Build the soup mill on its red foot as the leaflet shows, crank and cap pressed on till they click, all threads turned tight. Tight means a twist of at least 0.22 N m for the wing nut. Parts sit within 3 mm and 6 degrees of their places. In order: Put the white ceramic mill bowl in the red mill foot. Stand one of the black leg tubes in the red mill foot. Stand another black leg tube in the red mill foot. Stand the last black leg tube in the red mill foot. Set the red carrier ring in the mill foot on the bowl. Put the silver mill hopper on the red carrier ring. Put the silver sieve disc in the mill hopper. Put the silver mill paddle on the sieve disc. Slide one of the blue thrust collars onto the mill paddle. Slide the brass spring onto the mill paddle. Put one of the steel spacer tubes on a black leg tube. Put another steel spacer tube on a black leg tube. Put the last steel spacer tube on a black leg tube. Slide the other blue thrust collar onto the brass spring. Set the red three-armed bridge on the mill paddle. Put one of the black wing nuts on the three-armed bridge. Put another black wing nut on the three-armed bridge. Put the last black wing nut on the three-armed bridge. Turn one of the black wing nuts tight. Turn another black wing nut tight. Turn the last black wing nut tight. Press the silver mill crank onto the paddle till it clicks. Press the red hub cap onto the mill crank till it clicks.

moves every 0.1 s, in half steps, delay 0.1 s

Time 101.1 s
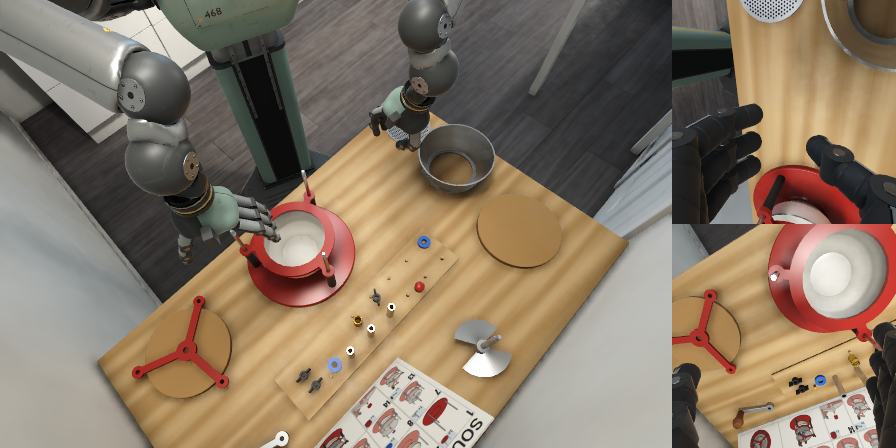C564 R443642315500600500593500537126t500425645i523574647m500574647r477574647e382556360 L522665385475594523567534433034t500526645i523475646m500475647r477475647e560573439

L597528526509446511500
L595526526508446513500
L595528526506446514500
L597528526504446514500
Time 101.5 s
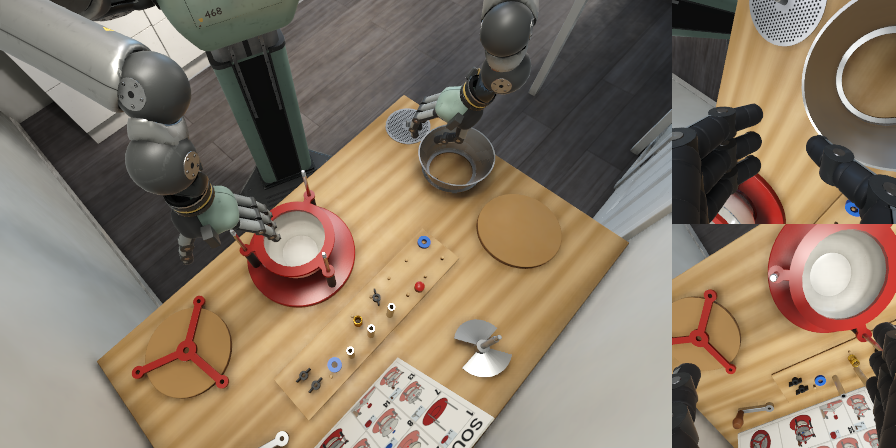C564 R443642316500600500593500537126t500425645i523574647m500574647r477574647e382556361 L541671389459590517582544464034t500526645i523475646m500475647r477475647e567580449

L597528526503446516500
L593526525501446515500
L593528525500446515500
L584528525498450514500
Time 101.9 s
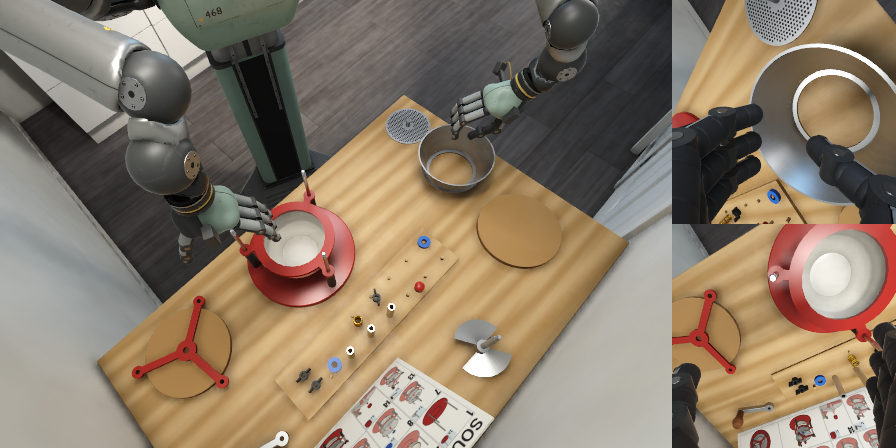C564 R443642316500600500593500537126t500425645i523574647m500574647r477574647e382556361 L562677395445583499583555500034t500526645i523475646m500475647r477475647e572590461

L574530524498456512500
L555524518497468510500
L536518511496478505500
L515508505497488501500
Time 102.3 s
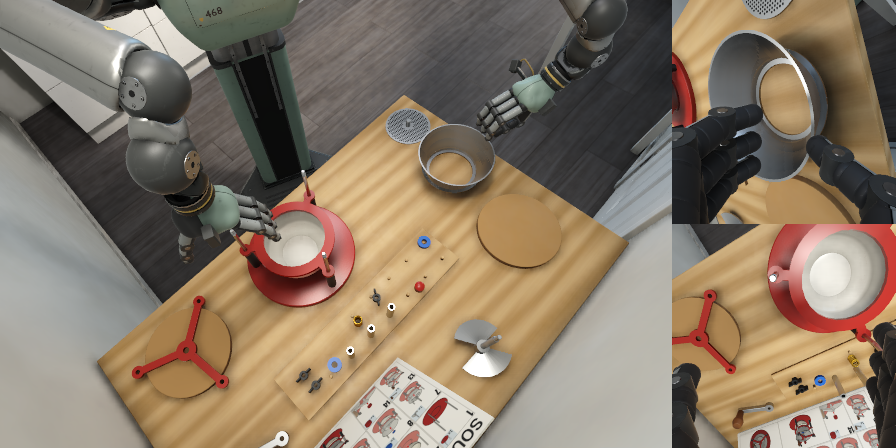C564 R443642316500600500593500537126t500425645i523574647m500574647r477574647e382556360 L579684399440577479573564525034t500526645i523475646m500475647r477475647e574598468

L501502503
hold
hold
hold
hold
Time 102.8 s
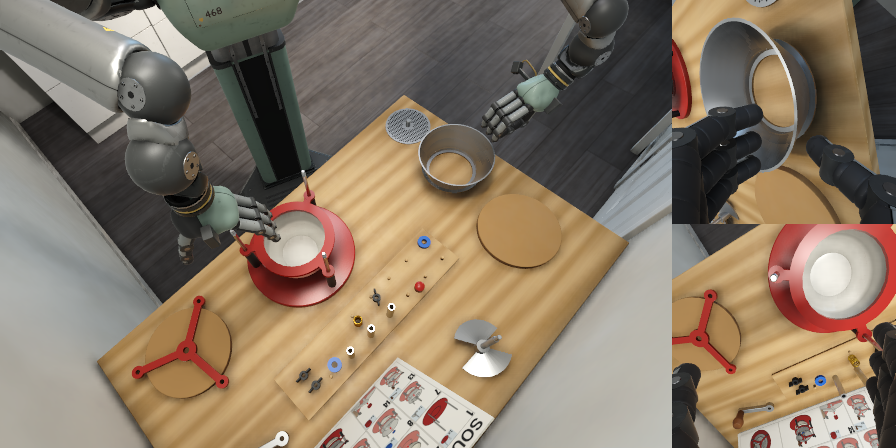C564 R443642315500600500593500537126t500425645i523574647m500574647r477574647e383556360 L582685399441577475571564528034t500526645i523475646m500475647r477475647e574599469

L496496501
L494496500
hold
hold
hold
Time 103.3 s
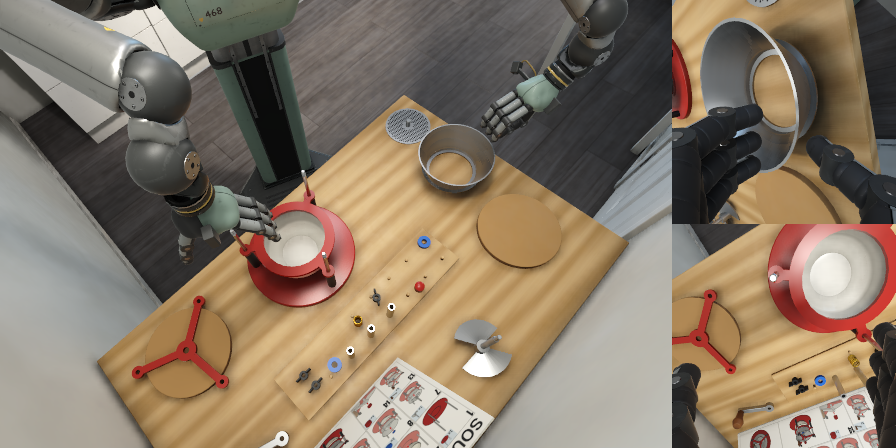C564 R443642316500600500593500537126t500425645i523574647m500574647r477574647e383556360 L582685399441577475571564528034t500526645i523475646m500475647r477475647e574599470

L492510499
L486524498
L484532497500498500500
L486534498
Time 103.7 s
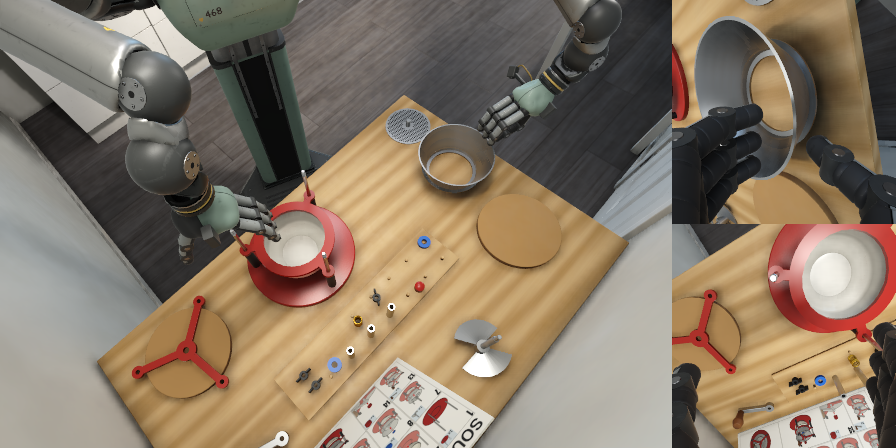C564 R443642316500600500593500537126t500425645i523574647m500574647r477574647e383556360 L580689399441577475571564528034t500526645i523475646m500475647r477475647e574600470

L486532498500500500500
L487526496
L490516499
hold
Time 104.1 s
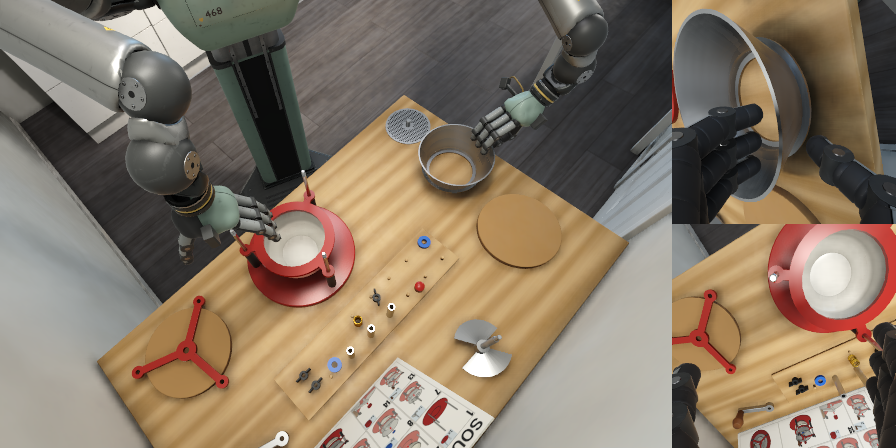C564 R443642315500600500593500537126t500425645i523574647m500574647r477574647e383556360 L578696398440576475571564529034t500526645i523475646m500475647r477475647e574604469

hold
Lt500499500i500501500m500502500r500502500
Lt500496500i500504500m500505500r500505500
Lm500505500r500505500
Lt500496500i500504500m500505500r500505500
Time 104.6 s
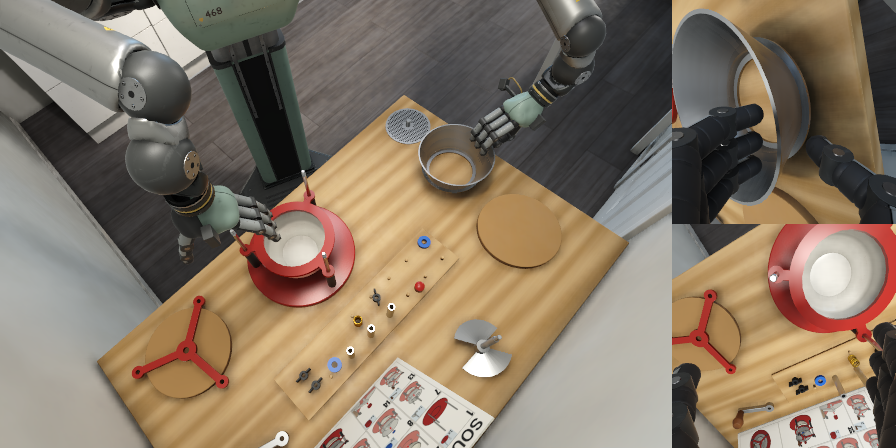C564 R443642316500600500593500537126t500425645i523574647m500574647r477574647e382556360 L578696398441576475571564529031t500526645i523476646m500477647r477477647e574604469

Lt500496500i500504500m500505500r500505500
Lt500496500i500504500m500505500r500505500
Lt500496500i500504500m500505500r500505500
Lt500496500i500504500m500505500r500505500
